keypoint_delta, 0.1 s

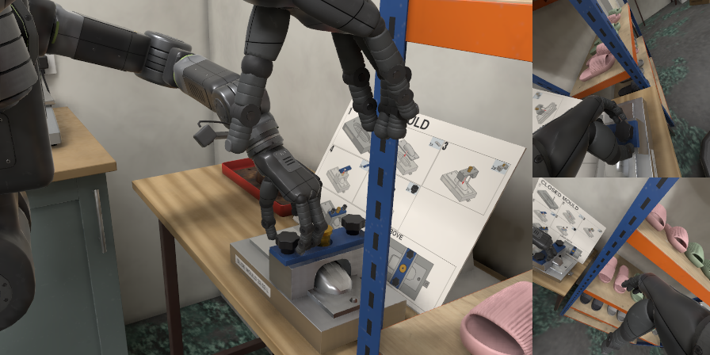R 33 117 400, 0 100 0, 92 0 40, 96, tips 15 -12 123, 21 106 124, 4 106 125, -13 107 122, -28 104 102. L 31 395 744, -1 100 0, -78 -1 62, 45, tips 15 -17 124, 23 -76 126, 7 -76 125, -10 -40 66, -22 -39 59. Base. Camera 524, 0 37 93, 100 1 0

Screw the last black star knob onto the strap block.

R500500499499500501499500501 L500501500492499473507499526t500500500m500500500r500500500l501500499 B500500500
